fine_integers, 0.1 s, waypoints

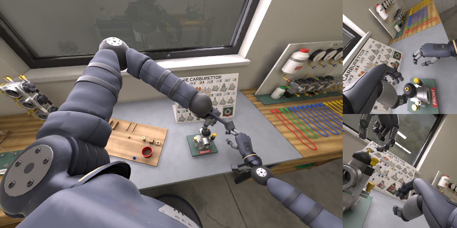R 566 -48 73, 50 51 -70, 63 34 70, 23, tips 15 28 124, 24 66 125, 6 66 126, -10 40 66, -21 39 60. L 486 67 186, 0 0 -100, -97 25 0, 35, tips 15 -22 125, 24 -71 125, 6 -72 125, -10 -41 65, -21 -39 59. Base. Head 32 48. Camera 117 42 632, 56 36 -74, 54 -84 0
56631,-4809,7269,12905,23866,10954,2303,1473,2779,12408,2367,6570,12507,597,6593,12569,-1017,4029,6606,-2119,3908,5951,48552,6665,18639,-19244,24810,37,3470,1548,-2184,12458,2376,-7113,12510,588,-7195,12496,-966,-4067,6537,-2143,-3873,5931,0,0,0,5661,8382

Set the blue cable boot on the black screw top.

56607,-4757,7168,12914,23868,10950,2365,1422,2795,12410,2343,6636,12501,531,6635,12613,-1008,4032,6557,-2161,3910,5958,47787,9734,19639,-18291,25524,37,2663,1598,-3510,12107,2325,-6541,12408,587,-6620,12345,-967,-4066,6549,-2130,-3878,5902,5,-1,-7,5547,8383
